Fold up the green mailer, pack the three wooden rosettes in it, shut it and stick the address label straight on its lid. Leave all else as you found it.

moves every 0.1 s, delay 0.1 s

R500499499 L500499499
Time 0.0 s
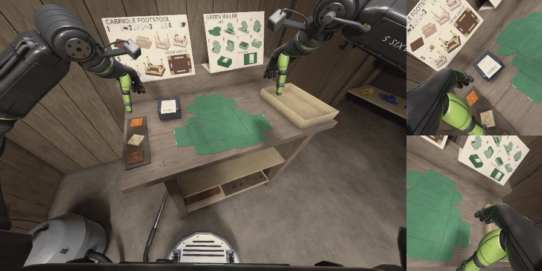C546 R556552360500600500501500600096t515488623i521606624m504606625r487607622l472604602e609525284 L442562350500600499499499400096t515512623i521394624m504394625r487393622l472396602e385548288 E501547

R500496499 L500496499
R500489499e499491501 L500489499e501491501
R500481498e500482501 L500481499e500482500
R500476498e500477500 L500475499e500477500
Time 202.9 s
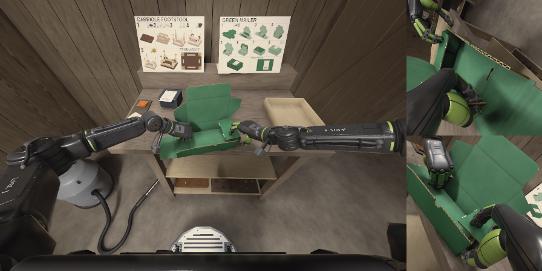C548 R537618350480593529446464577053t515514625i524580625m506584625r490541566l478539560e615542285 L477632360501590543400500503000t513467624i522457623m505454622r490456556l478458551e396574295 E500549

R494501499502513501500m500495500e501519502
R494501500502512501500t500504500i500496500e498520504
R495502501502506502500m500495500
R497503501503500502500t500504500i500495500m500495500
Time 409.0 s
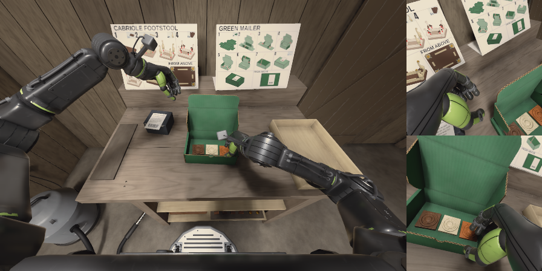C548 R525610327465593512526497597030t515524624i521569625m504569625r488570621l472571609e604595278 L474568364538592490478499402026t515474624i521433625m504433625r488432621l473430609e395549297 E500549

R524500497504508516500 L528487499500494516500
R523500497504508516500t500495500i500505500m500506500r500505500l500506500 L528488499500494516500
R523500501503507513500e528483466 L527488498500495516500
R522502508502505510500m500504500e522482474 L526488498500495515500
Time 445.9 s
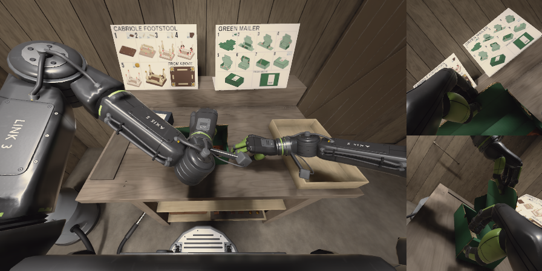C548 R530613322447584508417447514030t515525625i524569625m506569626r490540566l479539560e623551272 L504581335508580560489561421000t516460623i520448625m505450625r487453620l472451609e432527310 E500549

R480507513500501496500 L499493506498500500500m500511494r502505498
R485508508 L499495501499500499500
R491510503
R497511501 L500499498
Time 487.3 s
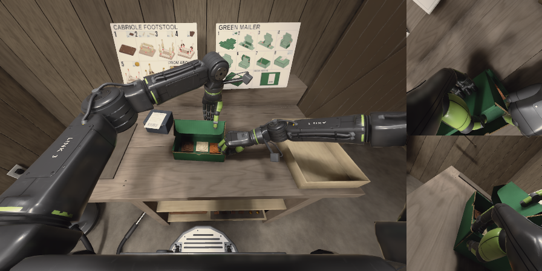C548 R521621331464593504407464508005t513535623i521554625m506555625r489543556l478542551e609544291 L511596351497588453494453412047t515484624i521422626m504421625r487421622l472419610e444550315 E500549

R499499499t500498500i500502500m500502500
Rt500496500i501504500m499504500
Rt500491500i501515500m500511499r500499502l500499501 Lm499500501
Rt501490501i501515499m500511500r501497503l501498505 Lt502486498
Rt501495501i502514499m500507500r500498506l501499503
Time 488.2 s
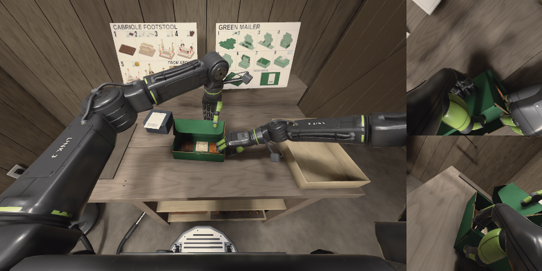C548 R521621331464593504407464508028t515526624i523571624m506568625r490540562l479539558e609544291 L511596351497588453494453412047t514484624i521422626m504421625r487421622l472419610e443550314 E500549

R498497498i502502501r500500503
R499493497i502501501r500500503l500500501
R501486497i501500501r500500504
R501481496i501499501
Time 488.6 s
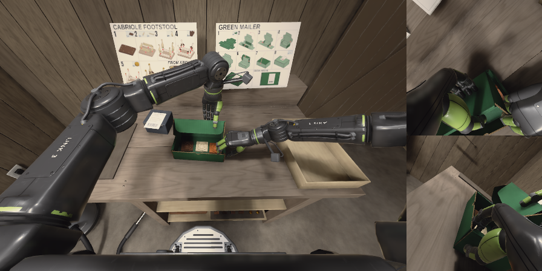C548 R522620331464593505407464508028t515526624i524571625m506568625r490540565l478539559e610542290 L511596351497588453494453412047t515484624i521422626m504421626r487421622l472419610e443550314 E500549

R501479494 Lt503488498
R506480489i501499500e510491487 Lm500501500
R516483482i500498500e518497477
R524486484500503500500r500500499e525503468 Lt503489499
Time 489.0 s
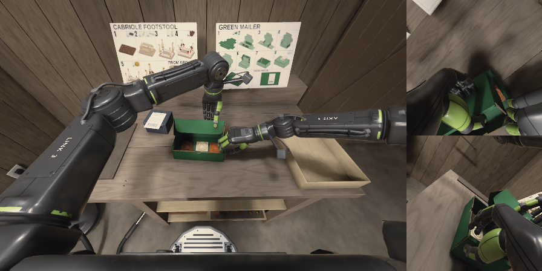C548 R525612328464593504407464507027t515526624i525570626m506568625r490540568l478539559e615538284 L511596351497588453494453412047t515483624i521422626m504421625r487421622l472419610e444550314 E500549

R528486492500509502500e526507463
R529485499500513503500e524510461 L499504497503500500500t503490499e495499501
R529485500500514503500r500500499e520513462 L498508492510500500500
R528484501500514503500e518513461 L498510487515499500500t503490499m500502501
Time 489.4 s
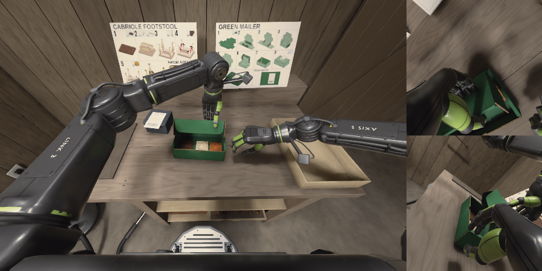C548 R537606326462592510410461521027t515526624i524568626m506568625r490540567l478539559e626542266 L510596351497590457494457410047t516483624i521422626m504421625r487421622l472419610e440549314 E500549

R528485501500514503500e515514461 L497511485516499499500
R521489500499511502500e511511469 L497512486516500499500t500491499m500503500
R509494500 L497513488516499499500
R501498500500501500500 L497511491513499499500m500504500
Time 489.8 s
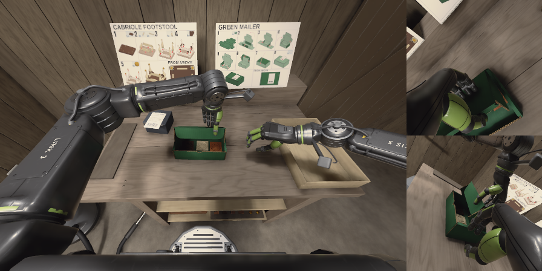C548 R547601327461590517417457536027t515526624i524568626m506567625r490540566l478539559e630547255 L510601346498598481494481402047t517483624i521422626m504420626r487421622l472419610e433551314 E500549

Lt499492499i500500499
L498503498
Lt498492499
Lm500505499
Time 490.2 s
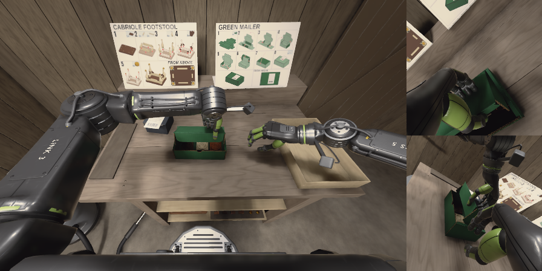C548 R548601327461590517417457536027t515526624i524568626m506567625r490540566l478539559e630547254 L510603345499599490494490401048t517483624i521422625m504420626r487421622l472419610e432551314 E500549

Lt498493499
L498504497502500500500t497493499
L498508494508500500500m500506499
L498511492512500500500i500500501
L498512492512500499500m501506500
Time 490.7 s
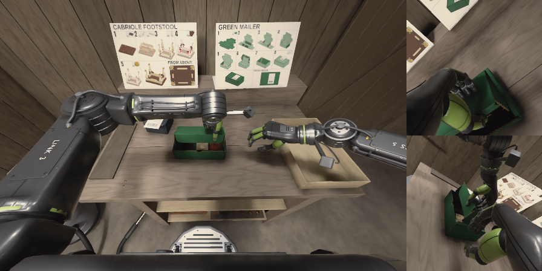C548 R548601327461590517417457536027t515526624i524568626m506567625r490540566l478539559e630547254 L510605344499600498494498400048t516484624i521422625m504420625r487421622l472419610e431553314 E500549

L498513493512500499500t497493499
L498514494513500500500
L499511494510500500500m501506500
hold
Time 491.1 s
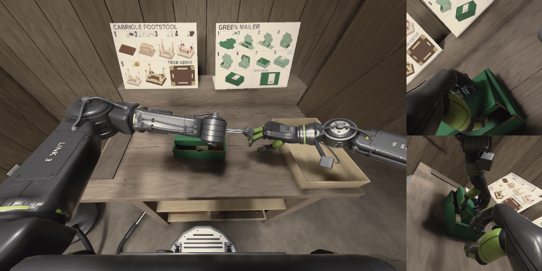C548 R548601327461590517417457536027t515526624i524568626m506567625r490540566l478539559e630547255 L510610342500598517494517402048t515484624i521422626m504421625r487421622l472419610e432556314 E500549

L499503498t498493499m501507499
hold
hold
R506497498 L499501497498501500500t498496500i500497500m500504500r500497500l500497500
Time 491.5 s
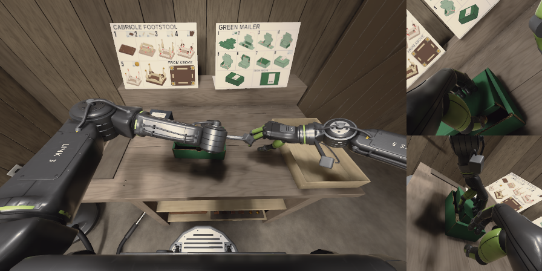C548 R548601327461590517417457536027t515526624i524568626m506567625r490540566l478539559e630547254 L510610342500598520495520402049t515485624i521422626m504421625r487421622l472419610e432557314 E500549

R513494498 L499500496496501499500t498499500i500494500m501500500r500494500l500494500
R517493498 L499499495495500499500t498500500m500499500
R515494498 L499499495496500500500t499500500i500496500m501499500r500496500l500496500
R509495499 L499498495496500500500t499502500i500496500m500498500r500496500l500496499
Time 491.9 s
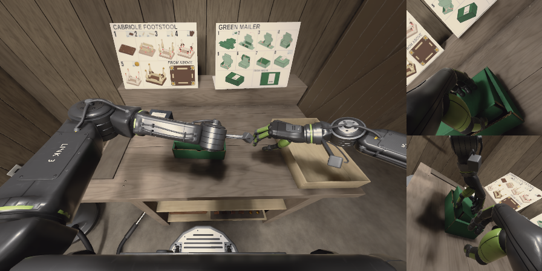C548 R554599326461590517417457536027t515526624i524568626m506567625r490540566l478539559e631549249 L510610341500599515495515401058t514489625i521416626m504416625r487416622l472413610e432556314 E500549

L499498495496500499500t499504500i500495500m500497500r500495500l500496499e500496500
L498498496496501499500t500506500i500495500m500496500r500495500l501497499
L498497496495501500500t501506500m500496500
L499496498491500501500t502504500m500497500l500498499
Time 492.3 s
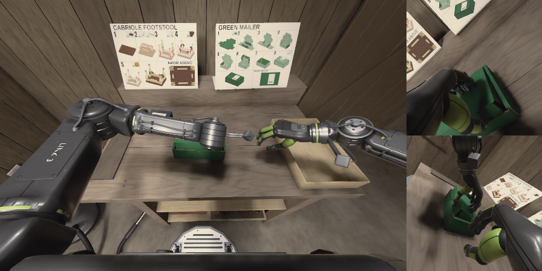C548 R555599326461590517417457536027t515526624i524568626m506567625r490540566l478539559e631549249 L509610339500600510494510401068t513494625i521410626m504411625r487410622l473409609e431555313 E500549

L499494501486499501500m500498500
L499494502483500501500
R499499499 L499495502484500500500
L499501500490500500500
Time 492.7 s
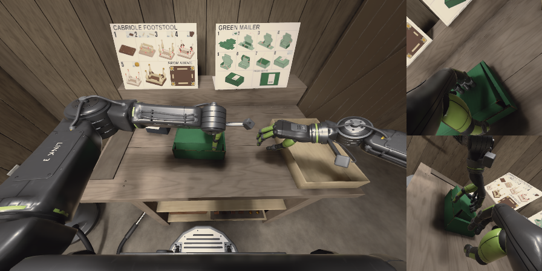C548 R555599326461590517417457536027t515526624i524568626m506567625r490540566l478539559e631549249 L509608339499599489495489401073t515496625i521410626m504408625r487409622l473411609e431554314 E500549

L499507497
L499511495m500501501
L499512496
L499512497m500503500
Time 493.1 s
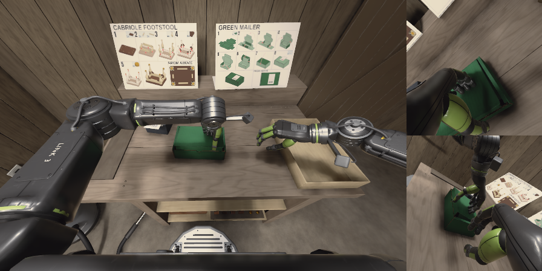C548 R555599326461590517417457536027t515526624i524568626m506567625r490540566l478539559e631549248 L509611338499599483495483402073t515496625i521410626m504407625r487409622l473411609e432557313 E500549

L499510498
L499509497
hold
hold
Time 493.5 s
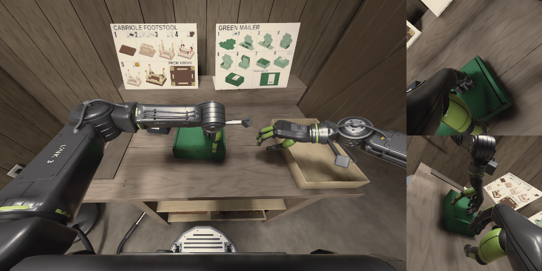C548 R555599326461590517417457536027t515526624i524568626m506567625r490540566l478539559e631549249 L510613339499599485495485401072t515497625i521410626m504409625r487409622l473411609e432558314 E500549

Li500499500m500502501
hold
Lm501502501
R499499500
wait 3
L498496497i501497500e501493501
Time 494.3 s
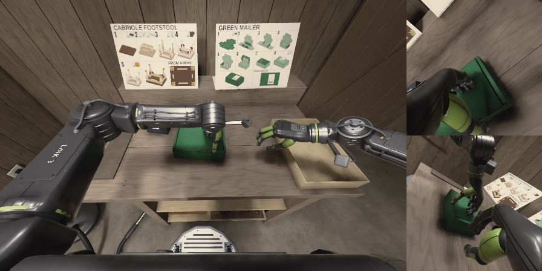C548 R555599326461590517417457536027t515526624i524568626m506567625r490540566l478539559e631549249 L510613339499599486495486401071t515497625i521411626m504410625r487409622l473411609e432558314 E500549

L495485496498500500500t500496500i500504500m501507501r500506500l499503500
L479477498505500499500t500490500i500511500m500512500r500512500l499510500
L461475499511501499500t500490500m499512500r500512500
L451478499514501499500t500490500i500511500m499506500r500506500l500505498
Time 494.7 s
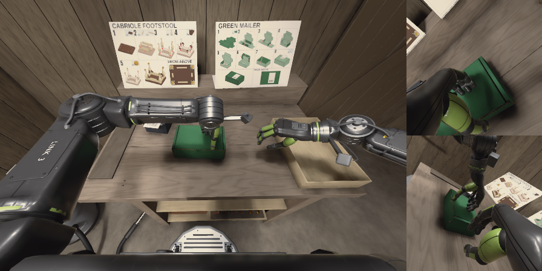C548 R555597326461590517417457536027t515526624i524568626m506567625r490540566l478539559e631549248 L503605338499599490494490401057t515490625i521417626m504419626r487418622l473419611e421551311 E500549

L449479500516500499500t500491500i500505500m500506500r500505500
L451482503516500499500t500497500i500505500m500505500r500505500l500504500e454491479
Re500498502 L452484508515501500500t500497500i500504500r500505500
L453488515515500500500t500497499m500502499
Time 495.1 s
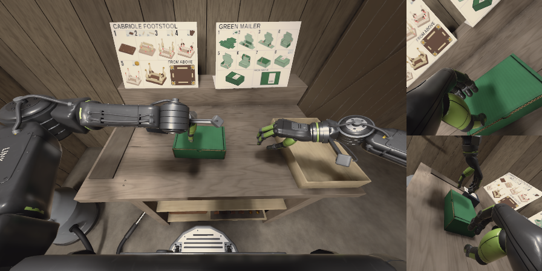C548 R555599326461590517417457536027t515526624i524568626m506567625r490540566l478539559e631549249 L483598340501599514494514401041t515482625i521425626m504427626r487425622l473424609e401550302 E500549

L453493520515500499500t501488498i500507499m500503499
L453492523515500499500t500498500i500501500m500500499e461504467
R499499499 L453494523514500499500i500499500m500499500e466503466
L453493523515500499500
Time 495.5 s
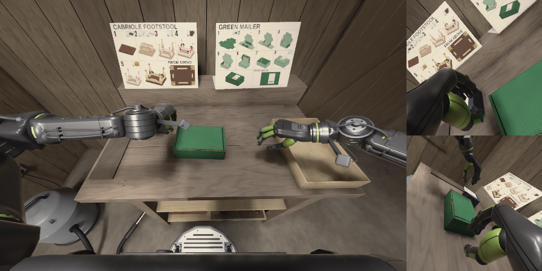C548 R555598326461590517417457536027t515526624i524568626m506567625r490540566l478539559e631549249 L462594351502594535494535407032t515476624i521430625m504429625r487427622l473425609e384551287 E500549

L456494522514500500500
L473496513509500500500
L491498504
hold
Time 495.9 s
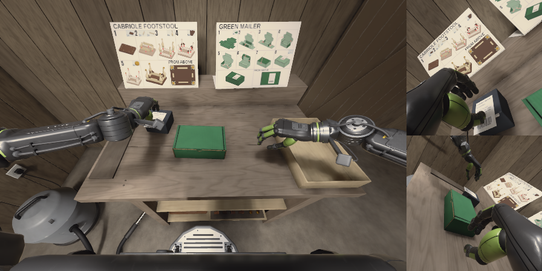C548 R556597326461590517417457536027t515526624i524568626m506567625r490540566l478539559e632549249 L448591359503587550494550414036t515478625i521428626m504428625r487427622l473425609e377553278 E500549

L501499499
hold
hold
Lt500501500i500498500
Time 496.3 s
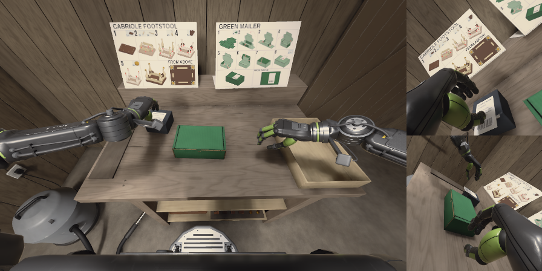C548 R555598326461590517417457536027t515526624i524568626m506567625r490540566l478539559e632549249 L448591359503587550494550414036t515478625i521428626m504428625r487427622l473425609e377553278 E500549

Lt500508501i501490502m500495501r501505498l500501500
Lt500520501i501478501m501483502r501519487l503515496
Lt500528499i502475500m502473501r502530467l506532481
Lt500525497i502478497m502473499r502526454l506532463
Lr502511462l504517458
